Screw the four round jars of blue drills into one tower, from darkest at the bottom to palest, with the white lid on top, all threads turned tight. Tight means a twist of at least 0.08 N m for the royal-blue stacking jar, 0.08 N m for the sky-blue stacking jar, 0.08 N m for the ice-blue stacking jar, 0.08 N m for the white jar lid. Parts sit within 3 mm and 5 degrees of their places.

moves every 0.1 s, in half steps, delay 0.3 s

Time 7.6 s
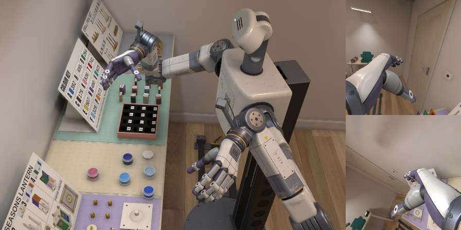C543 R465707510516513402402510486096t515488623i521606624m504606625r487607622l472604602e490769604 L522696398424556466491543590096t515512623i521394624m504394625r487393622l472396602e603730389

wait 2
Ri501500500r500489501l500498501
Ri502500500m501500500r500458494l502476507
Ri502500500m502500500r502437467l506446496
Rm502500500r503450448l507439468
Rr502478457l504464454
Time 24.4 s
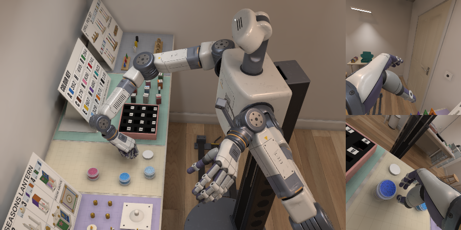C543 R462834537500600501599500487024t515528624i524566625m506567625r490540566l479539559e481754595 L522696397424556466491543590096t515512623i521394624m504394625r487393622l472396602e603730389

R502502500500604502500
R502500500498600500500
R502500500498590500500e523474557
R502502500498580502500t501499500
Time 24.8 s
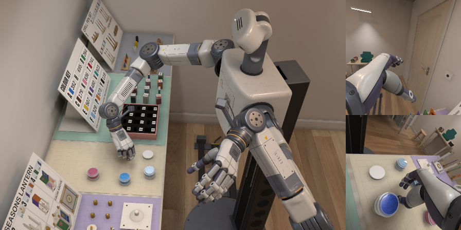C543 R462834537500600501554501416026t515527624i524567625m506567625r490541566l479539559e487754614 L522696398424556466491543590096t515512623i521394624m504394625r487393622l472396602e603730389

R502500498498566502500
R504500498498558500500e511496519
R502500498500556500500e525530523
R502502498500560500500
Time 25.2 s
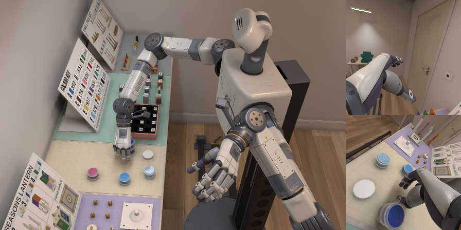C543 R462834537500600501494501400026t515527624i524567625m506567625r490541566l479539559e492749626 L522696398424556466491543590096t515512623i521394624m504394625r487393622l472396602e603730389

R500500500500568500500e539562518
R498500500500578502500
R498500500500590502500
R498498498500600502500
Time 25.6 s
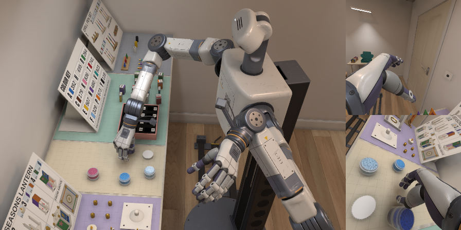C543 R462835537500600500453501412026t515526624i524567625m506567625r490541566l479539559e496753630 L522696398424556466491543590096t515512623i521394624m504394625r487393622l472396602e603730389

R498500498500606502500e511572449
R498500498500604502500
R500500500500572500500
R502502500502532500500
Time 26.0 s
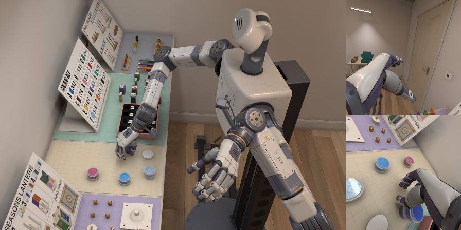C543 R462834537500600500409500459026t515526624i524567625m506567625r490541566l479539559e503768629 L522696398424556466491543590096t515512623i521394624m504394625r487393622l472396602e603730389

hold
R500500500
Rt500496500i500504500m500504500
R500488498t500485500i500516500m500516500
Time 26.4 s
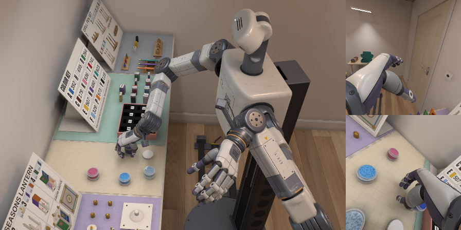C543 R462834537500600499400500500026t515526624i524567625m506567625r490541566l479539559e504778619 L522696397424556466491543590096t515512623i521394624m504394625r487393622l472396602e603730389

R500472498500498498500t500480500i500520500m500520500
R500456502500476498500e489466525
R500448508500446500500e491442553
R499454524500422500500
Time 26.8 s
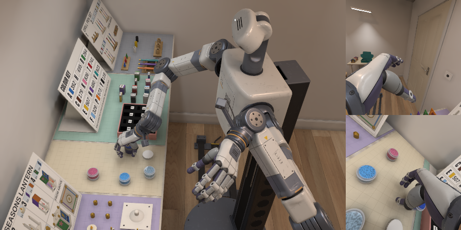C543 R462833537500600500400500500045t515517625i524577625m506578626r490541566l479539559e503778619 L522696397424556466491543590096t515512623i521394624m504394625r487393622l472396602e603730389

R502470542500406498500i500501500
R505486550500404498500e519406583
R505494548498412498500e505398560
R502500544498422498500e492396537
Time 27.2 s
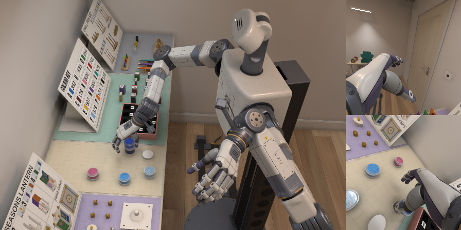C543 R462824539500600501406500467068t515505624i524588625m506588625r490541566l479539559e502767629 L522696397424556466491543590096t515512623i521394624m504394625r487393622l472396602e603730389

R500502534498434500500e485412515
R497502526498444500500e480432497
R497500520498448500500
R497500516500444500500
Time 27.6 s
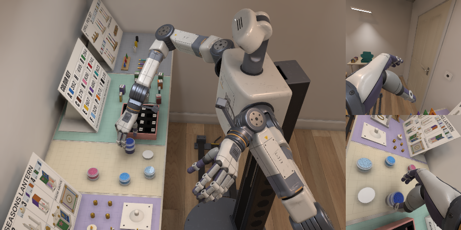C543 R463822549501600501450501414068t515505624i524588625m506588625r490541566l479539559e503747641 L522696398424556466491543590096t515512623i521394624m504394625r487393622l472396602e603730389

R501502510500436498500
R502500502500430498500
R502500498500422500500
R500500498500410500500e461520448
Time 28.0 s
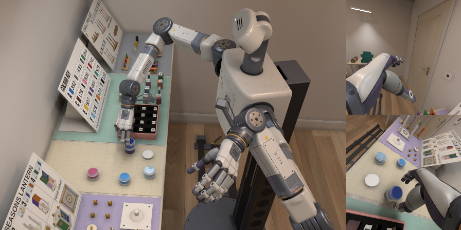C543 R462822554500600501488501401068t515505624i524588625m506588625r490541566l479539559e501738641 L522696398424556466491543590096t515512623i521394624m504394625r487393622l472396602e603730389

R500500498498400500500
R500498498498394500500
R500500500500396500500e451504419
R500502500502396500500
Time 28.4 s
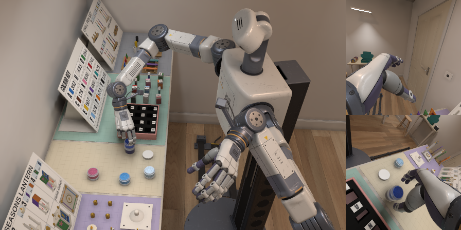C543 R463822554500600501546500411068t515505624i524588625m506588625r490541566l479539559e496743634 L522696398424556466491543590096t515512623i521394624m504394625r487393622l472396602e603730389

R498500500502394500500
R500502500502394500500e467494420
R498500500502394502500
R498500500502394502500
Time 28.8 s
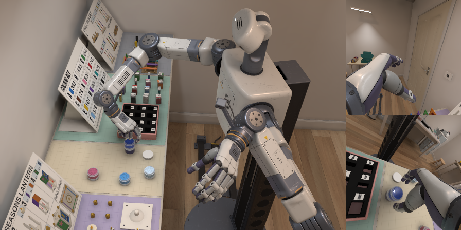C543 R463822553500600499591499459068t515505624i524588625m506588625r490541566l479539559e486745618 L522696398424556466491543590096t515512623i521394624m504394625r487393622l472396602e603730389

R500502502502400502500e483486449
R500502502500412502500
R498500500500432500500
R500500500502464500500
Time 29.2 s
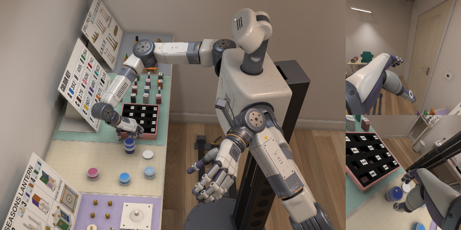C543 R463822553501600500591499542068t515505624i524588625m506588625r490541566l479539559e480744603 L522696397424556466491543590096t515512623i521394624m504394625r487393622l472396602e603730389

hold
hold
hold
R500520500
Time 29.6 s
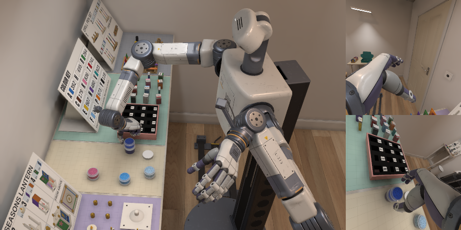C543 R463822553501600500567499575068t515505624i524588625m506588625r490541566l479539559e479741598 L522696397424556466491543590096t515512623i521394624m504394625r487393622l472396602e603730389

R502540500498502500500
R502548500e501522488
R500542500e501516488
R500524498500500502500
hold
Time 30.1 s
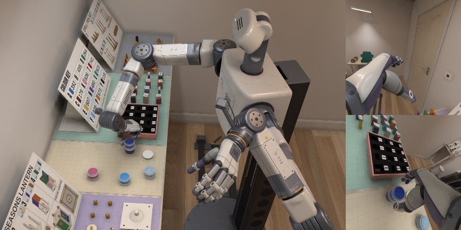C543 R463826553500600500567500574068t515505624i524588625m506588625r490541566l479539559e479744597 L522696397424556466491543590096t515512623i521394624m504394625r487393622l472396602e603730389

R500500500
hold
hold
hold
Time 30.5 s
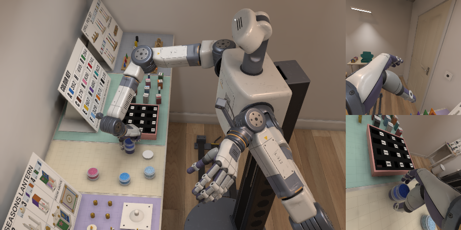C543 R463832553500600500567500574068t515505624i524588625m506588625r490541566l479539559e479746595 L522696397424556466491543590096t515512623i521394624m504394625r487393622l472396602e603730389

R500502500t500512500i500487500m500488500
hold
Rt500512500i500488500m500488500
Rt500510500i500489500m500488500
Rt500504500i500498500m500498499r500500499
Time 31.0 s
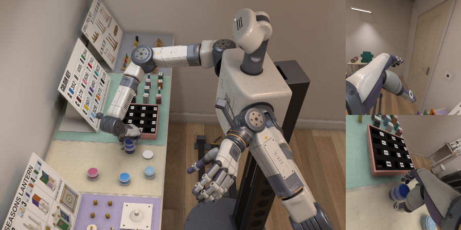C543 R463832553500600500567500574063t515507624i524585625m506586626r490541566l479539559e479746595 L522696397424556466491543590096t515512623i521394624m504394625r487393622l472396602e603730389

Rt501518497i499493499m500493497r500500497l500500498
R500496496t502532492i498488497m499488495l501500497
R499488490t503533490i498485496m499485495r500500497
R498484472t503535489i498481495m500481494r500500497l501501497
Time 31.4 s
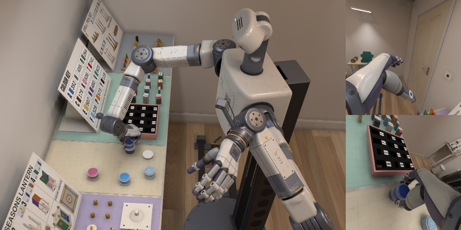C543 R463832553500600500567500574045t515515625i524574626m506575626r490541566l479539559e479746595 L522696398424556466491543590096t515512623i521394624m504394625r487393622l472396602e603730389

R497486454i498480495r500500497
R497494444r500500497l500500498
R497500440r500500497l500500498
R497508450
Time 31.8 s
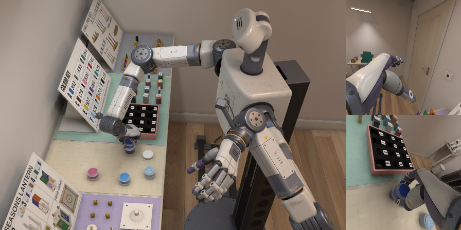C543 R463830551500600500567500574042t516518624i524575625m506576625r490540562l479539556e479746594 L522696398424556466491543590096t515512623i521394624m504394625r487393622l472396602e603730389

R498512464m499481494r500501497l500501498
R497512482
R500510494
R500506500r499501499l500501499
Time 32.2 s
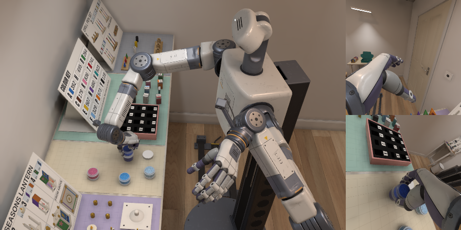C543 R462830540500600500567500574042t515518624i524574625m507575625r490540559l479540554e478748583 L522696397424556466491543590096t515512623i521394624m504394625r487393622l472396602e603730389

hold
hold
Rr500501499
hold
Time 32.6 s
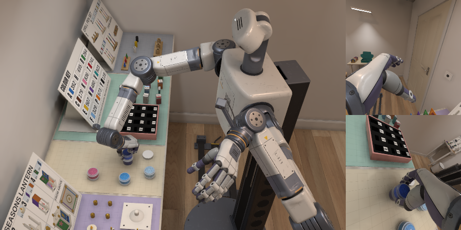C543 R462832537500600500567500574042t515517624i524574625m506575625r490541557l478541552e479750580 L522696397424556466491543590096t515512623i521394624m504394625r487393622l472396602e603730389

R500504502
R500506502500508500500
R500508500500546500500e503508510
R500508500500588500500e504516528
R500510500498610500500e507520552
R500510500498612500500e510520568
R498510500498614500500e515518581
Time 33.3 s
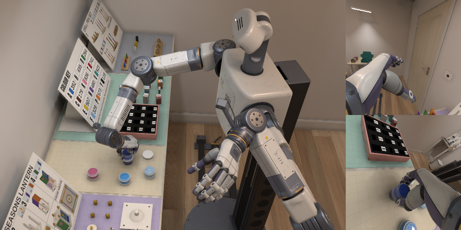C543 R462832537499600500576500565042t515517624i524574625m506575625r490543556l478542551e479750581 L522696397424556466491543590096t515512623i521394624m504394625r487393622l472396602e603730389

R498510500498614498500e521514593
R498510500498612500500e525510597
R498510500500612500500e532506598
R498510502500614500500e538500600
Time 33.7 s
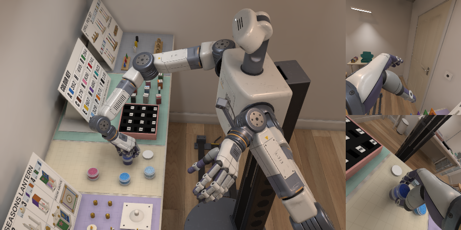C543 R462833537499600500599501490042t515518624i524574625m506575625r490543556l478542551e481753594 L522696398424555466491543590096t515512623i521394624m504394625r487393622l472396602e603730389

R496510502498614500500e537492590
R496510502498604500500e532484572
R496510502500592500500e517470547
R498510502500578500500e504460528
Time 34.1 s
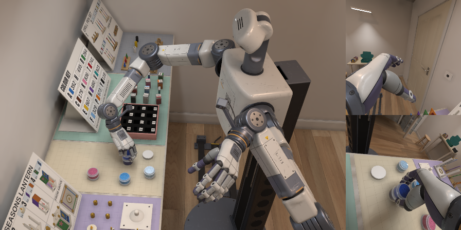C543 R462833536500600501561501421042t516517624i524574625m506575625r490543556l478542551e487754614 L522696398424555466491543590096t515512623i521394624m504394625r487393622l472396602e603730389

R498510502498562500500e499468514
R498510502498554500500e509496516
R500510502500554500500e523532521
R500512502500558498500e533556522
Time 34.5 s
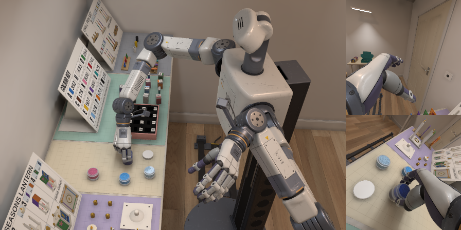C543 R462833536500600501498501400042t516517624i524574625m506575625r490543556l478542551e491747626 L522696398424555466491543590096t515512623i521394624m504394625r487393622l472396602e603730389

R500512502500568498500e541574518
R500512502500580500500
R498512504500596500500
R498512504500608500500
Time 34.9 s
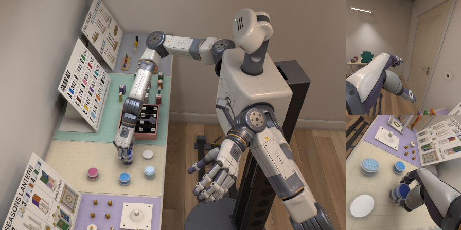C543 R462833536500600500460500409042t515517624i524574625m506575625r490543556l478542551e494751630 L522696398424556466491543590096t515512623i521394624m504394625r487393622l472396602e603730389

R498512504502612500500e509576443
R498512504502616500500e500572424
R498510504502614500500e499568412
R500510504502608500500e503562408
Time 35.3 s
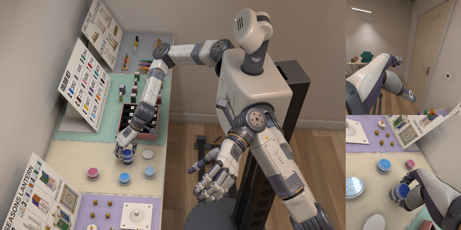C543 R462833536500600499412500452042t515517624i524574625m506575625r490543556l478542551e502767628 L522696397424556466491543590096t515512623i521394624m504394625r487393622l472396602e603730389

R502510504502570500500e503538438
hold
hold
hold
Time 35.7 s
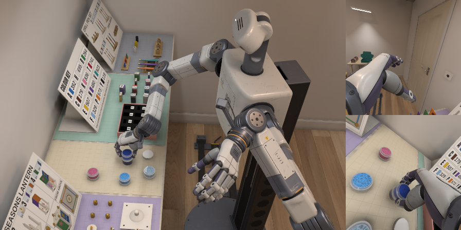C543 R461833536500600499405500530042t516517624i524573625m506574625r490543556l478542551e501780611 L522696397424556466491543590096t515512623i521394624m504394625r487393622l472396602e603730389

R502506502t501518497i499491498m500491498
R500502502t499500500i500499500m500499500
Rt500498500i500502500m500502500
R502502502t500496500i500504500m500504500
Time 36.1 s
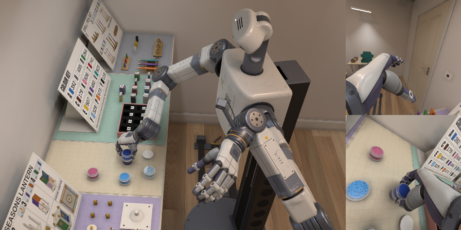C543 R461833536500600499409500541042t516517624i524574625m506575625r490543556l478542551e501782608 L522696397424556466491543590096t515512623i521394624m504394625r487393622l472396602e603730389

Rt500491500i500510500m500510500r500499502l500499501
R500496500500498500500t500488500i499516500m500514500r500497503l500500503
R500470494500480500500t500492500i499510500m500509500r500498506l500499503
R499444480500460500500t500498500m500503500r500499504l501498506
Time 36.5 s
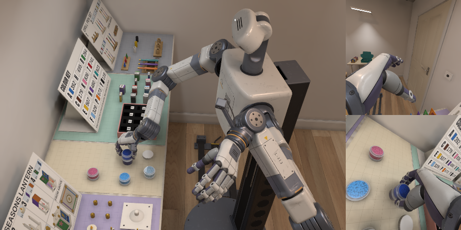C543 R462833537500600500409500541048t516514624i524576625m506577625r490543556l478542551e501782608 L522696397424556466491543590096t515512623i521394624m504394625r487393622l472396602e603730389

R497440448500444500500i500499500r500500503
R497452414500434500500r500500502l500500503e465468478
R498484392500430500500r500500502l500500502e466476460
R496514390500430500500r500500502e475488455
